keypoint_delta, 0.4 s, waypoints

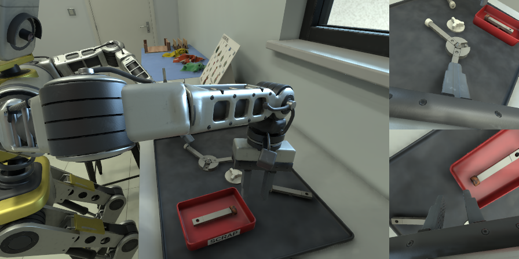R 119 355 293, -7 98 -18, -100 -6 5, 32. L -29 361 511, 58 55 -60, -72 0 -70, 0. Base. Camera 414, -2 53 85, 100 4 0

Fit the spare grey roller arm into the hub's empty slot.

R521502514554488534571502471 L500500500
